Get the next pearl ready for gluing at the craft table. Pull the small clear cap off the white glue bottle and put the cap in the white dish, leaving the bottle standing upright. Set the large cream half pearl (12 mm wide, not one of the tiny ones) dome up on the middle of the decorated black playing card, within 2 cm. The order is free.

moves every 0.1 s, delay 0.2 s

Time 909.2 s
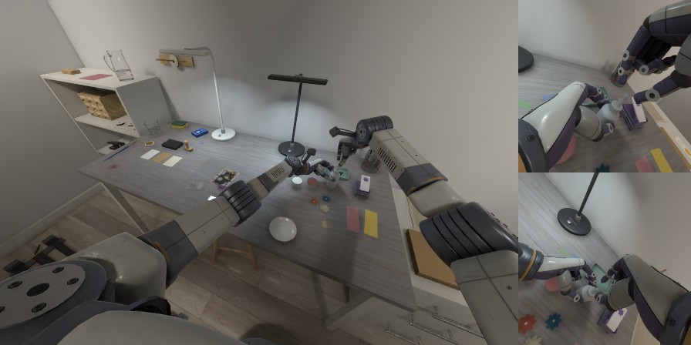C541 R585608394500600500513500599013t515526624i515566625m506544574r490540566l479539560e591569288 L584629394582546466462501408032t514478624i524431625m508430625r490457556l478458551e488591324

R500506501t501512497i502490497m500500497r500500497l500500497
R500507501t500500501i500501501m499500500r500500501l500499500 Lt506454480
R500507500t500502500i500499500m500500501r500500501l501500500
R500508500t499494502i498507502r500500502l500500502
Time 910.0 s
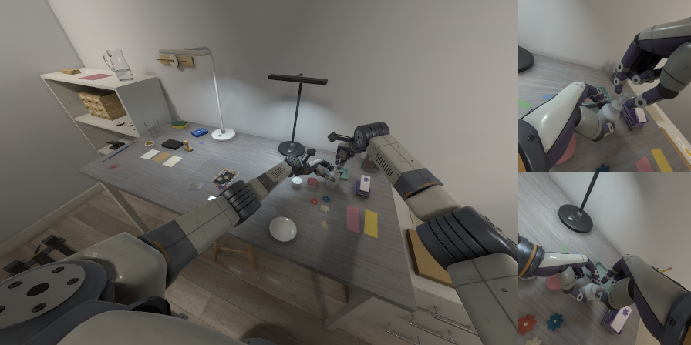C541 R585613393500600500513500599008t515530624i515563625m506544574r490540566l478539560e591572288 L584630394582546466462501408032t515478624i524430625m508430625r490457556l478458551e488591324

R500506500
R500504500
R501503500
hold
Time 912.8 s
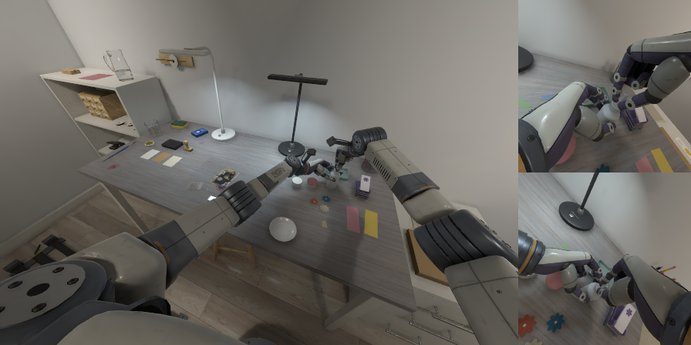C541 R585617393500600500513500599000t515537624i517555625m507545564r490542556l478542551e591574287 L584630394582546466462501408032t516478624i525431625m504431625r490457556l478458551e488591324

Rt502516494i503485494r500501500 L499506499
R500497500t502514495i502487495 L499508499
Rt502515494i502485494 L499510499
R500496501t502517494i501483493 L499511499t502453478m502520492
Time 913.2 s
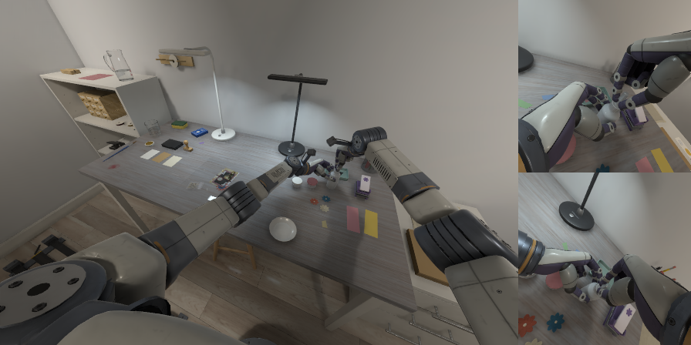C541 R585616393500600500513500599000t515538624i517555625m507545563r490542556l478542551e591574287 L584630394582546466462501408032t517478624i525431625m503432624r490457556l478458551e488591323

R500494501t503518493i503481492 L499511499
R500493501 L499511499
R502497500t501514494
R503502501t500511495i502489495 Lt499454479m499521491
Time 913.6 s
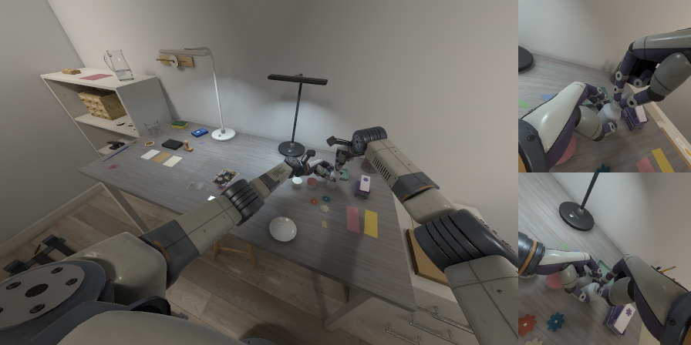C541 R584615394499600500513500599000t516542623i517550624m507545563r490543556l478542551e591573288 L584630394583545466462502408032t519478624i526430625m505432624r490457556l478458551e490590324

Rt499495502i500501502m500499511r500497510l501497508
Rt499500500i500501500
Rt500508498i501493497m500499507r500499506l501499505
Rt502517494i503485493m500500498r500501498l500501498 Lm501520492
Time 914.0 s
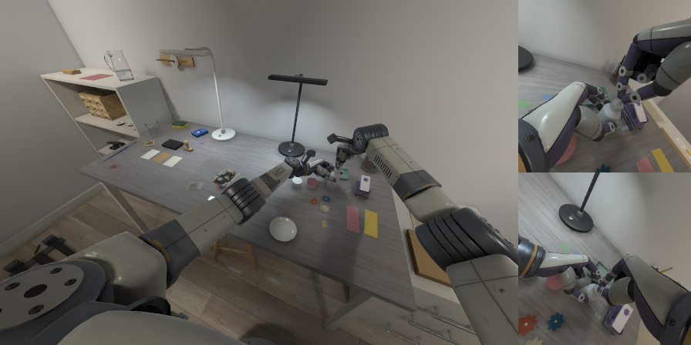C541 R583612392500600500514500599000t515541623i517551625m507544565r490542558l478541553e589571287 L583628393582545466461502408032t519478624i526430625m504432624r490457556l478458551e489587323

R501502501t502518493i503484493m500500497r500500497l501500497
R501500501m500500497r500500497l501500498
R502497502m500500497r500500497l501501498 L499509500
R502492502m500500497l500500498 L498507500t498453479m501520492
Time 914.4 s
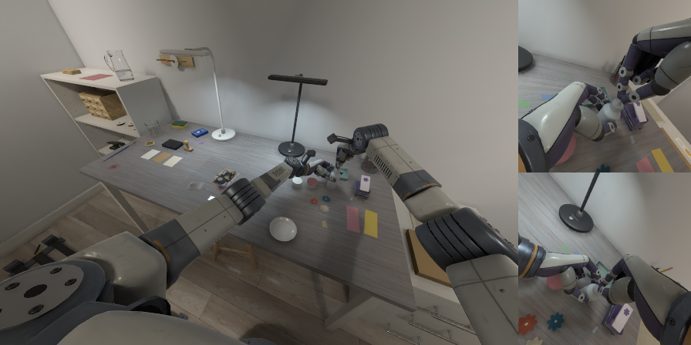C541 R583612392500600500514500599000t515542623i517550624m507543570r490541562l479540556e589571287 L583628393582545466461502408032t518478624i526430625m504432624r490457556l478458551e489587323

R501488502i503483492m500500497r500500497l500500498 L498505500t498463487i497519494m501515495
R501488501m500500497r500501497l500500498 L498503499t499487498i499507499m500506499
R500489501t504514495i503487494r500500498 L499502499t501501500i500499500m499499500
R502488498t503507497i500494497m500500501r500500501l500500501 L499501499t501503500i500497500m499497500
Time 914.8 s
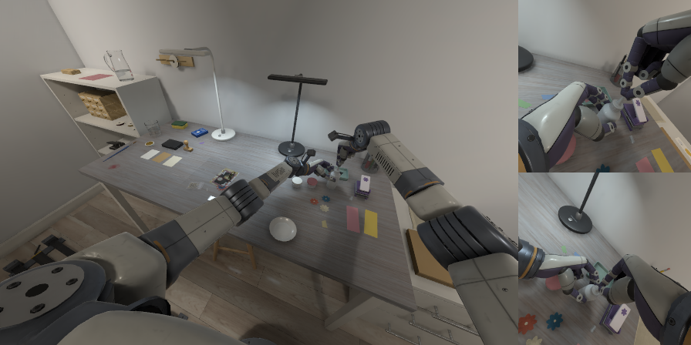C541 R585610394500600500513500599000t513543623i517549624m507543567r490540559l479540554e591571288 L584630394582546466462501408032t517478624i526430625m504431624r490457556l478458551e489590324

R504486494t503495500i499507500m500500506r500500504l500499504 Lt501504499i500495499m500496499
R510489486t503486501i498515501r500499504 L500500500t499515499i499483500m501483500r500502504l500502504
R515495479t502486501i498515501r500500507l500499505 L500498500t498525499i498471500m502471500l500501503
R518501476m500500502l500500504 L495495502t497520500i498480500m502479500r500502507l501502506
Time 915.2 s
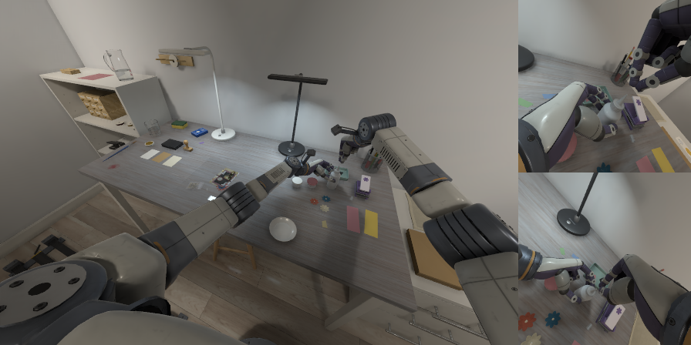C541 R586605392500600500513500599000t513541623i517552624m507543567r490540559l479540554e593569287 L583630394582546466462500408039t518482625i526427625m503428625r490457556l478458551e487592323

R517502476m500500502r500501503 L487493506t498510500m502490500r500501504l501500503e481504507
R513501480m499500502r500500501 L476486511t499501500i499501500r500500504l500500503e471504511
R511501484m499500502 L466482513r500500502l500500502e463504512
R508501487 L457481511503501504500r500500502e453505512
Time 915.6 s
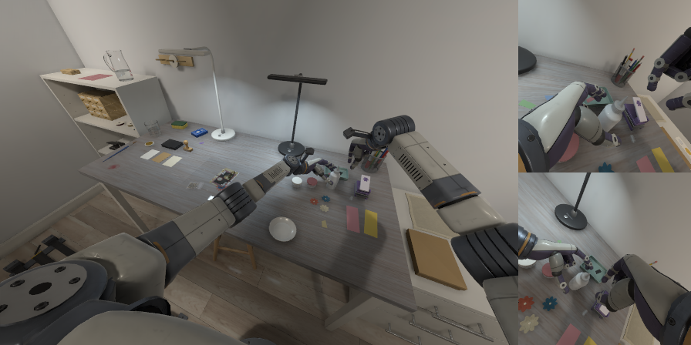C541 R592604383500600500513500599012t515528624i515566625m507543572r490540566l478539559e604574279 L581629395582546466462501408087t516505624i524402625m506403625r490459562l479460556e483593325

R506501490m500500501 L453486506506502508500r500500502e447503511
R505500493 L453492500509503511500l501500501
R503500496 L457498494510504514500r500501501
R502501497 L460501490511504515500l500501501
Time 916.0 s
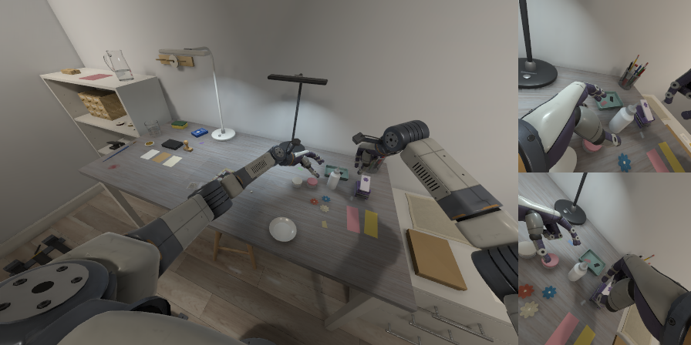C541 R596605377500600500513500599013t515527624i515567625m506543574r490540566l478539560e610576274 L565622399579552468461502408085t516504624i524403626m506403625r490459565l478460558e464595329

R502501497 L461502490512504515500
R502500498 L460502490512504516500
R501500499 L460502490512504516500
L460501490512504515500
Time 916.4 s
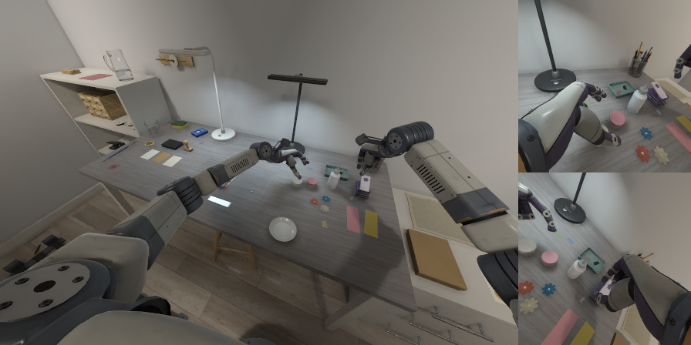C541 R597605376500600500513500599013t515527624i515567625m506543574r490540566l478539560e611576273 L547623396564572474455508411085t516504624i524403626m506403625r490460566l478461559e444593331

R500500499 L460502490512504515500
L460502490512504516500
L461503490511504516500
L461503490511504516500e470486493
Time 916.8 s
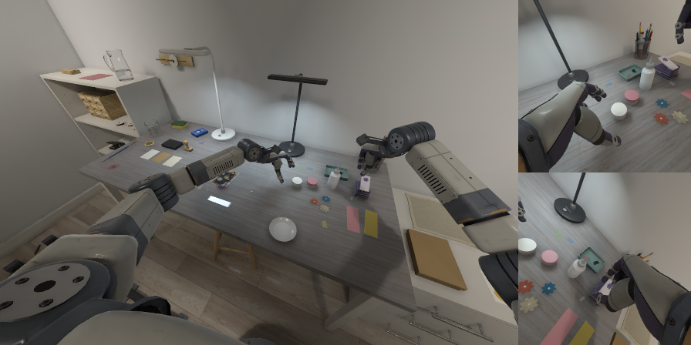C541 R598605375500600500513500599013t515527624i515567625m506543574r490540566l478539560e611576273 L529624392545588486448513415085t516504624i524403626m506403625r490460566l478461560e428589329

L461503490511504516500e470485492
L461503490512504515500
L462504490511504515500
L466504491510503513500
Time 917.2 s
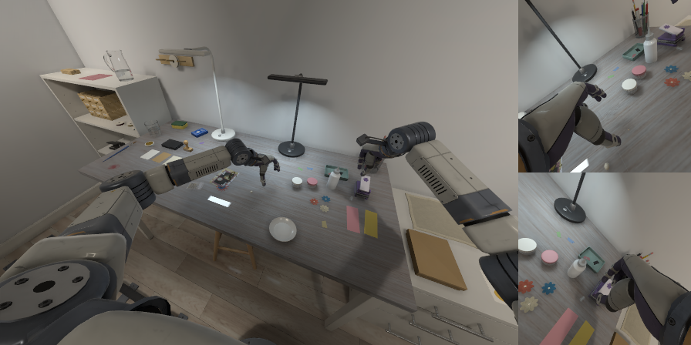C541 R598605375499600500513500599013t515527624i515567625m506543574r490540566l478539560e611576273 L511625388522597500441513421085t516504624i524403626m506403625r490460566l478461560e415584326

L473503493508502511500
L480502495506502508500
L487501497504502506500
L492501498502501504500
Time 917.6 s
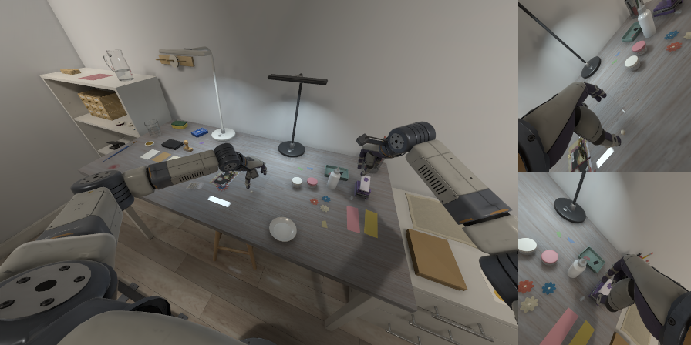C541 R598605375500600500513500599013t515527624i515567625m506543574r490540566l478539560e612576273 L496627385504599514435513425085t516504624i524403626m506403625r490460566l478461560e405580322

L495501499501500502500
L497501499
hold
L500500500
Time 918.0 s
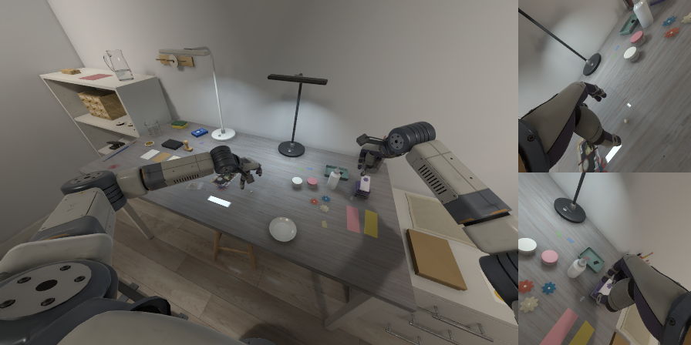C541 R598605375500600500513500599013t515527624i515567625m506543574r490540566l478539560e612576273 L492627384498598518433512427085t516504624i524403626m506403625r490460566l478461560e402579320

hold
hold
R500502500501497499500t501502500i501497499
R500504499501494498500t501508499i501491498m500500498r500500498l501500498
R501507498501490497500t500503499i500496499m500500501r499500500l501500500
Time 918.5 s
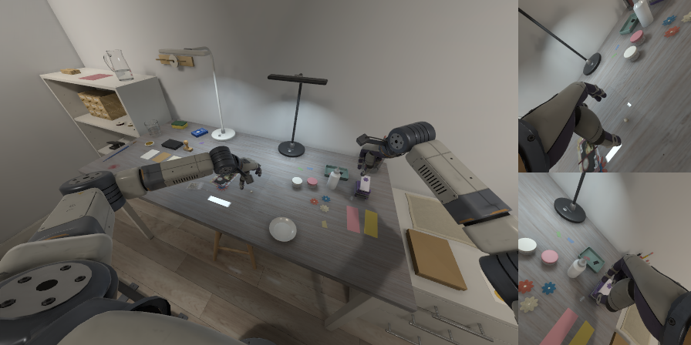C541 R597605375500600500513500599013t515527624i515567625m506543574r490540566l478539560e611576273 L492627384498598518433512427085t516504624i524403626m506403625r490460566l478461560e402579320

R501508498501486497500t501509498i501491498m500500498r500500498l500500498
R501509498502483496500t500496501i499505501m500500501r500500501l500500501
R501510498502482496500
R501511497502482496500m500500502
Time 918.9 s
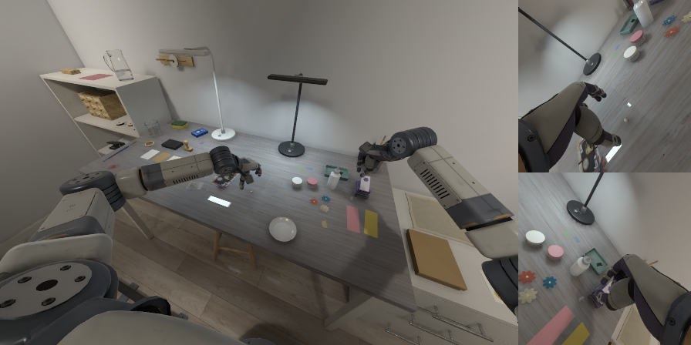C541 R598607375504600502496498600002t516534623i516559624m506543573r490540565l479539558e613578271 L492627384498598518433512427085t516504624i524403626m506403625r490460566l478461560e402579320

R501511497502482496500e505502494
R502511497502482495500
R502511497502482496500
R501511498502481496500
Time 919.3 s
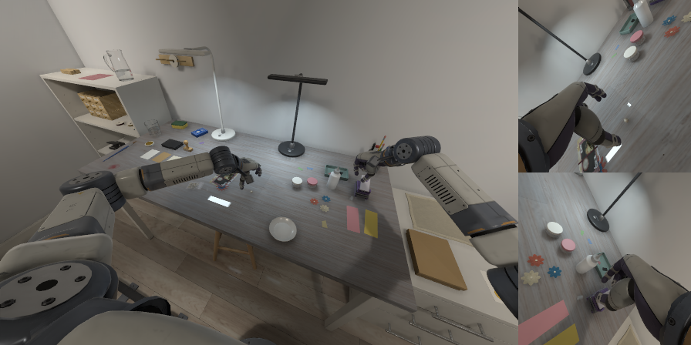C541 R598612374509599507470496595011t515528624i515565625m506543574r490540566l479539559e614580269 L492627384498598518433512427085t516504624i524403626m506403625r490460566l478461560e402579320

R501511498502481496500
R500511497502482496500
R500511497502482496500
R501511497502482495500
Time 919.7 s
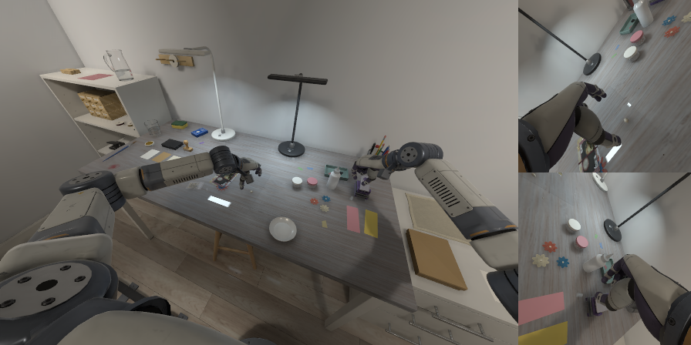C541 R599616373513598513446496584011t515528624i515565625m506543575r490540566l479539559e614581268 L492627384498598518433512427085t516504624i524403626m506403625r490460566l478461560e402579320

R501511497502482495500
R502517498502482496500
R503524500502483497500
R503530503501488497500
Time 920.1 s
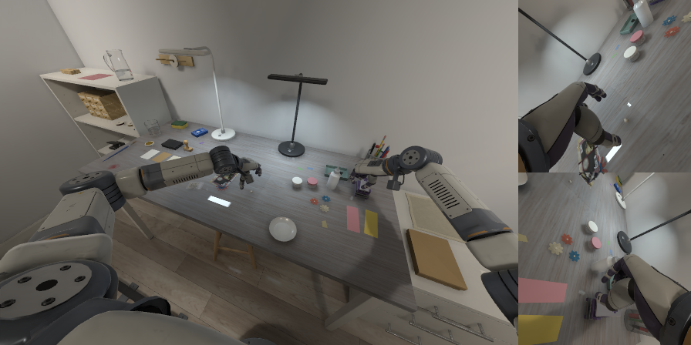C541 R599621372515597519426498567011t515528624i515565625m506543575r490540566l479539559e613583268 L492627384498598518433512427085t516504624i524403626m506403625r490460566l478461560e402579320

R502530505
R502524504500498499500
R501515503
R501509502
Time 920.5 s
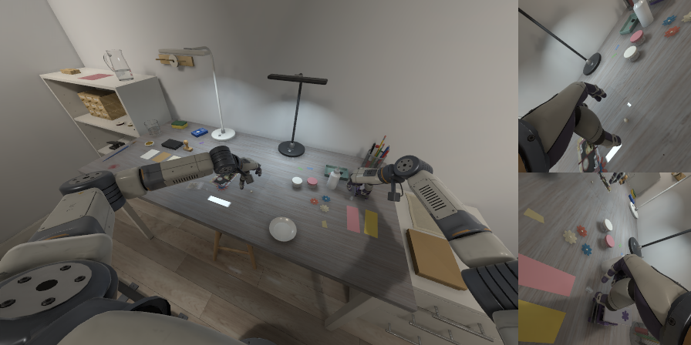C541 R601634373515596522417500556011t515528624i515565625m506543575r490540566l479539559e609586270 L492628384498598518433512427085t516504624i524403626m506403625r490460566l478461560e402580320

R500506501
hold
R501501500
R501501500
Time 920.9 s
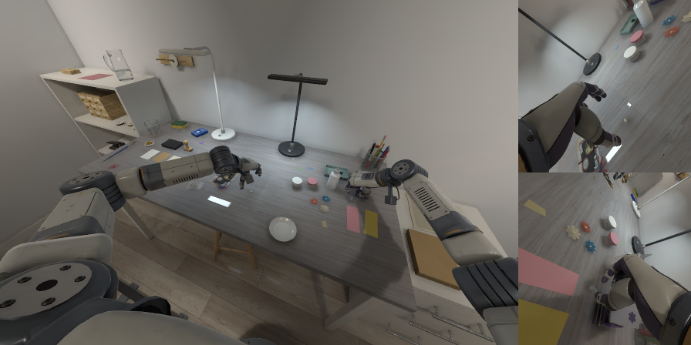C541 R601637374515596523417500555011t515528624i515565625m506543575r490540566l479539559e607587272 L492627384498598518433512427085t516504624i524403626m506403625r490460566l478461560e402579320

hold
hold
hold
R500501500500501500500
R500504500500502500500
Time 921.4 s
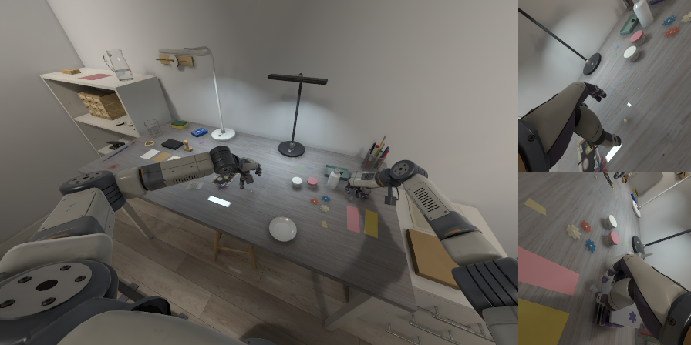C541 R601637374515596523417500555011t515528624i515565625m506543575r490540566l479539559e607587272 L492627384498598518433512427085t516504624i524403626m506403625r490460566l478461560e402579320

R500507500500503500500
R500508500
R500508500
R500507500
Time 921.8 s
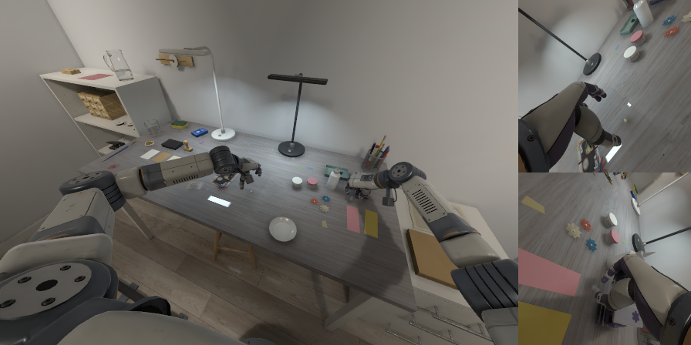C541 R601639374516596522418500558011t515528624i515565625m506543575r490540566l479539559e606588272 L492627384498598518433512427085t516504624i524403626m506403625r490460566l478461560e402579320

R500505500
R500503500
hold
R500501500
